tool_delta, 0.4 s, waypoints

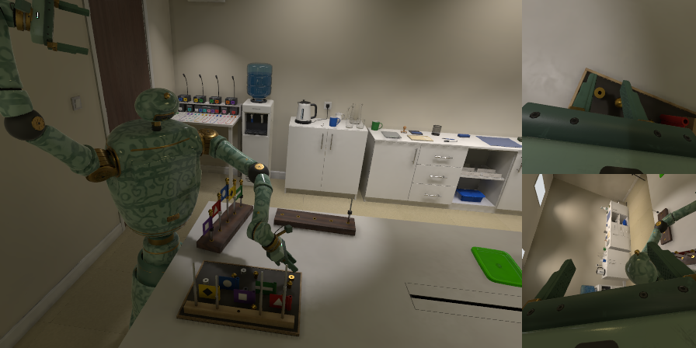R -504 7 989, 86 21 46, 9 84 -54, 110. L 153 811 985, 67 74 3, 4 0 -100, 37. Base. Camera 901, 1 40 92, 100 -3 0

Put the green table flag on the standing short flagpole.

R500500500 L434575434495497504500 B500500500
